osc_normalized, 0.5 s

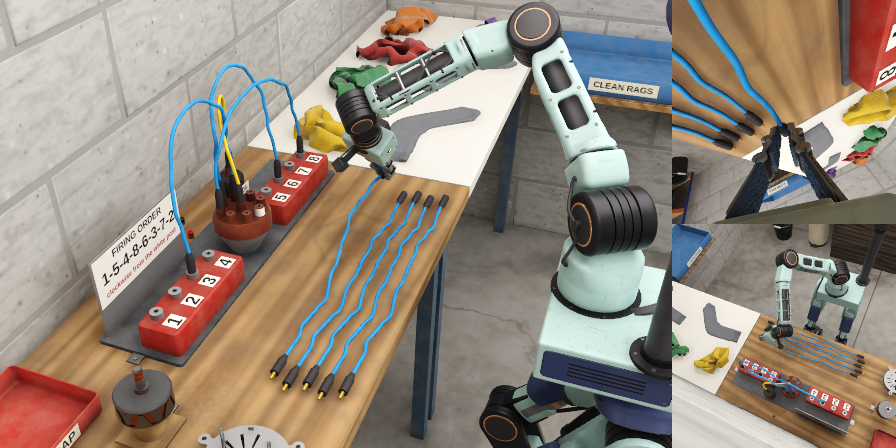R 515 -293 74, 0 -62 -79, 96 -23 17, 13. Base. Camera 52 1094 924, 32 -76 -56, -93 -38 -2

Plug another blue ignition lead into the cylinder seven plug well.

[0.192, 0.059, 0.090, 0.321, -0.325, -0.325, 1.00, 0.000, 0.000, 0.000]
